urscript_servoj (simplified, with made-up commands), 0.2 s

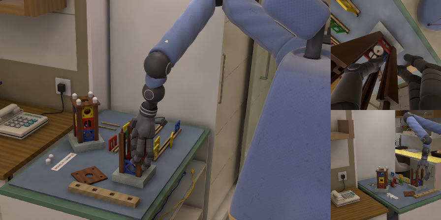R joints 114 21 -120 126 -59 -7 43, 628 -12 120, 22 7 -97, -83 53 -15, 33, tips 0 -16 176, 15 57 178, -15 22 178. Torso joints 649. Base. Camera -287 1128 930, 53 -75 -39, -81 -58 4
servoj([1.9930, 0.3704, -2.0925, 2.2070, -1.0303, -0.1190, 0.7470])
rq_move(200)
set_thumb([0.000, -0.016, 0.176])
set_index([0.015, 0.057, 0.178])
set_middle([-0.015, 0.022, 0.178])
set_torso([0.649])
set_base([0.000, 0.000, 0.0000])

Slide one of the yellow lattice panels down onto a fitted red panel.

rq_move(204)
set_thumb([0.000, -0.014, 0.176])
set_middle([-0.015, 0.021, 0.178])
set_base([0.000, 0.000, -0.0003])
